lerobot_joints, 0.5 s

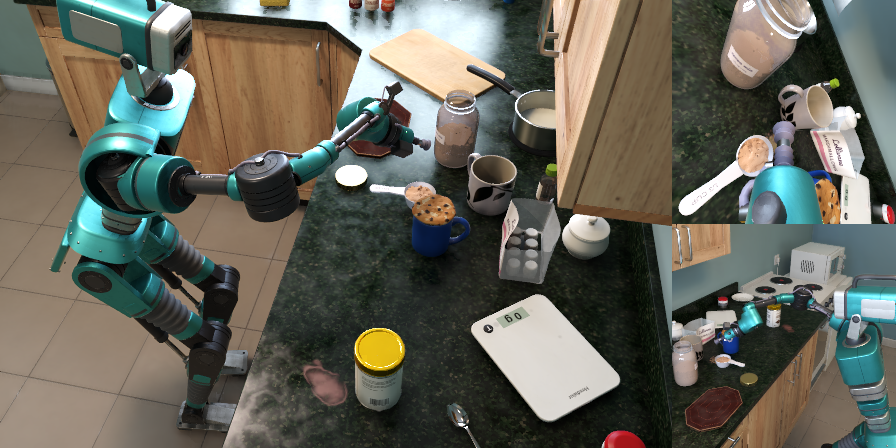R joints 130 25 -101 81 -117 46 -7, 623 -6 134, 79 27 -56, 62 -31 72, 40. Torso joints 410. Camera 493 -1089 1012, -4 70 -72, 100 3 -3
{"j1.pos": 130.0, "j2.pos": 24.5, "j3.pos": -100.8, "j4.pos": 80.5, "j5.pos": -117.0, "j6.pos": 46.2, "j7.pos": -6.7, "grip.pos": 100, "t1.pos": 410.4}

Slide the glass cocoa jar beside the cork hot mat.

{"j1.pos": 125.3, "j2.pos": 17.4, "j3.pos": -99.8, "j4.pos": 88.2, "j5.pos": -154.7, "j6.pos": 50.3, "j7.pos": 15.1, "grip.pos": 100, "t1.pos": 410.4}
